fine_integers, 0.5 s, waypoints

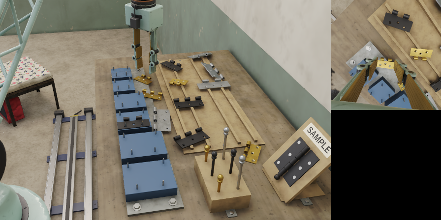R 723 -445 65, 0 0 -100, -74 -67 0, 58. Base. Camera -481 -301 659, 82 -15 -56, -18 -98 1
72313,-44452,6547,-28694,12767,-55,5785,0,0,0

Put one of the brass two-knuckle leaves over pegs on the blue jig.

72292,-44444,3344,-28637,12891,-58,5785,1,0,0
